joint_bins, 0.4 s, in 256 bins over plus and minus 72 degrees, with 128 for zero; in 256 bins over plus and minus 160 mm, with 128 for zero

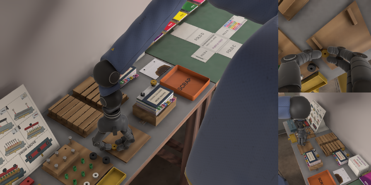R joints 85 4 -120 101 -61 -11 -61, 579 128 816, 0 0 -100, -39 -92 0, 14, tips 0 -20 159, 15 17 161, -15 17 160. Torso joints 847. Base. Camera -295 657 2028, 59 -44 -67, -59 -81 0

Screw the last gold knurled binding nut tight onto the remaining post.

128 128 128 128 128 128 128 0 128 130 127 128 126 127 128 129 127 128 128 128 128
